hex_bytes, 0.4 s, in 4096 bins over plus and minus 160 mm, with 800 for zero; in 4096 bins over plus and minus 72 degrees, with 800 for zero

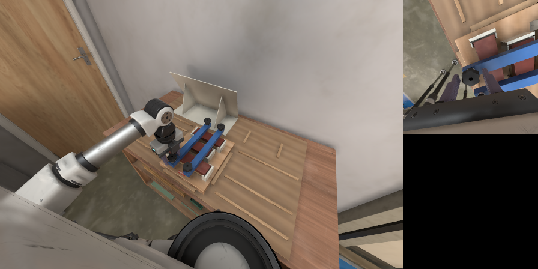R -121 460 314, 0 100 0, 67 0 74, 52. Base. Camera 591, 0 72 69, 100 0 0

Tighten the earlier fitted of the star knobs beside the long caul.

8028017AD80080080086F800800800
